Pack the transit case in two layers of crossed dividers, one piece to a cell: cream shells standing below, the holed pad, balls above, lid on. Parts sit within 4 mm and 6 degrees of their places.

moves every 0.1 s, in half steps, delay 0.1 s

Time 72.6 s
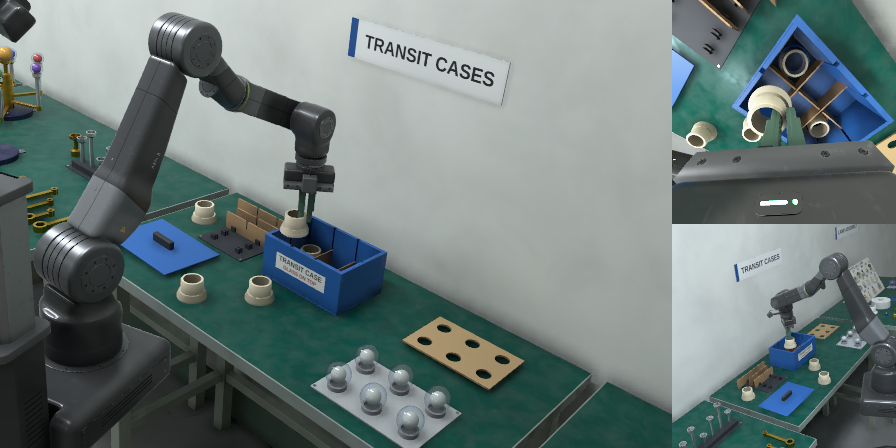C527 R503695649500600499600500507007e441588599

R491558498
R491552498
R494544498
R498538499
R498540499
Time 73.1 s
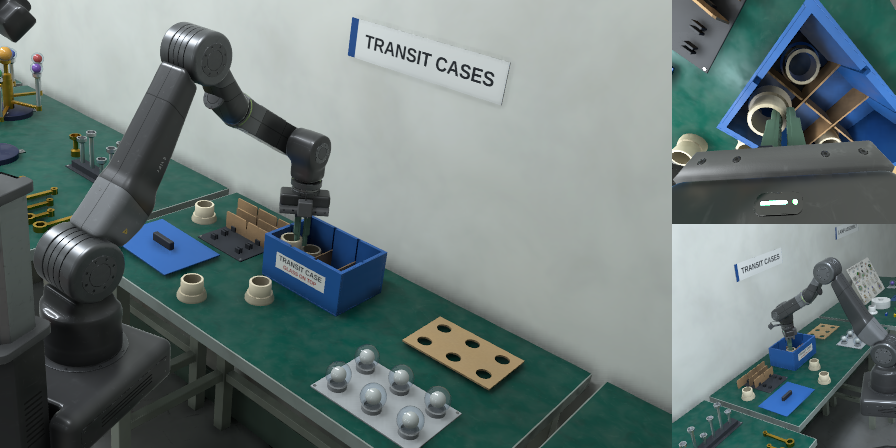C527 R501710649500600498600500507007e445593605

R498542499
R498544499
R498534499
R498522499
R498510499
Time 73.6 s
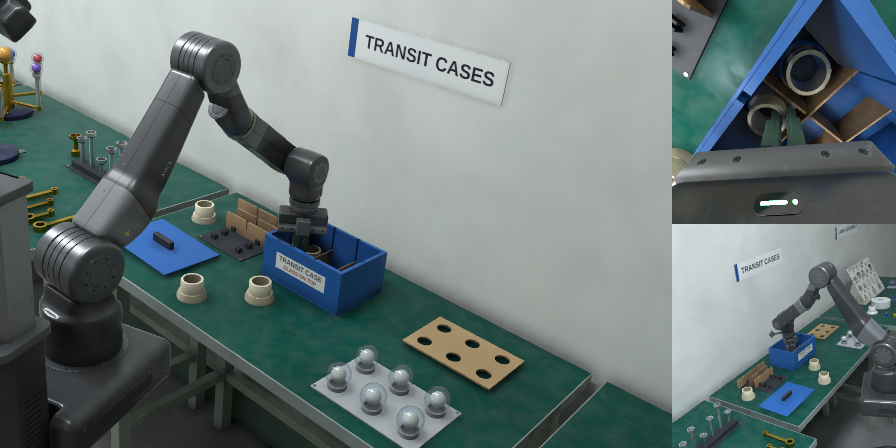C527 R501721649500600498600500507007e449598610

hold
hold
R498500499501500498505
hold
R498500499500500500500
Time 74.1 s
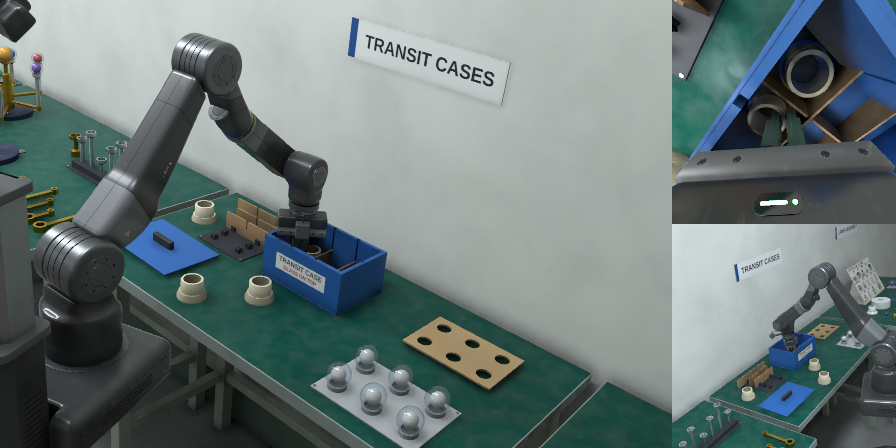C527 R501722649500600499600500507007e449598610

hold
hold
hold
R498484499
R498460499
R500432500
